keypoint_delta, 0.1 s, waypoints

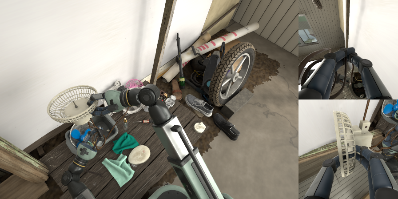R -178 612 381, -89 45 7, 41 87 -28, 0, tips 0 8 137, 12 21 150, -12 21 150. L -170 825 383, 44 -33 84, -89 -4 45, 0, tips 0 -8 140, 12 8 142, -12 2 144. Camera 1340, 7 82 56, 100 -8 0

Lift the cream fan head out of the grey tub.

R509507521497492493494489484t500516489i500463481m500462481 L508511522485470492486469493t500477482i500518487m500521486
